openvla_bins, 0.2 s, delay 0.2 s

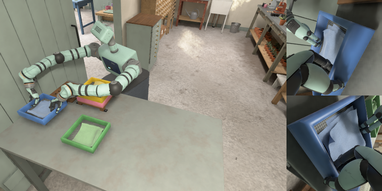R -767 58 1152, -47 83 29, 83 53 -15, 8, tips 13 29 104, 17 49 105, 3 50 105. L -581 106 1106, -19 95 23, 94 24 -24, 6, tips 12 -31 105, 17 -50 106, 3 -50 106. Base. Camera 858, 4 -77 -63

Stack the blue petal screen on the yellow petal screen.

132 116 119 129 128 128 0 128 128 128 128 128 128 128 128 128 132 115 120 128 127 127 0 128 128 128 128 128 128 128 128 128 128 128 128
